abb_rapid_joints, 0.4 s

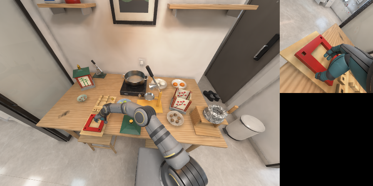R joints -36 72 34 59 -11 26 -42, 360 528 61, 0 0 -100, 0 100 0, 50, tips 12 8 105, 20 70 105, 5 71 105. Torso joints 564. Base. Head 6 46. Camera 20 168 788, 69 7 -72, 10 -100 0
MoveAbsJ [-35.7,72.4,34.3,59.0,-10.8,26.1,-41.5], vmax, fine, tool0;
g_MoveTo 50.1;
Set_thumb [12.1,7.9,104.5];
Set_index [19.8,70.5,105.0];
Set_middle [5.3,70.7,105.0];
Set_torso [564.3];
Set_base [0.0,0.0,0.0];
Set_head [5.7,45.9];

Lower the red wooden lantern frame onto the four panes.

MoveAbsJ [-36.1,75.1,34.3,57.0,-11.0,25.4,-42.5], vmax, fine, tool0;
Set_thumb [12.2,7.7,104.5];
Set_index [19.5,70.8,105.0];
Set_middle [5.3,70.9,105.0];
Set_base [0.0,0.1,0.0];
